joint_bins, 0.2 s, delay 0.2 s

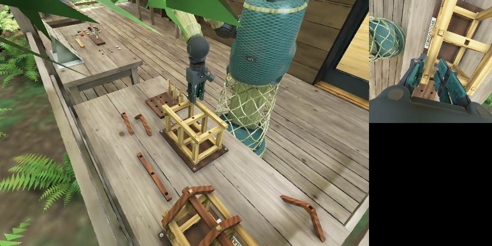R joints 138 28 40 113 -56 -58 -10, 666 -120 203, 1 0 -100, 91 -41 1, 30. Torso joints 592. Base. Camera 1336 211 743, -62 -37 -69, -50 86 0

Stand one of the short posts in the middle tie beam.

134 133 126 132 129 125 126 68 128 128 128 128
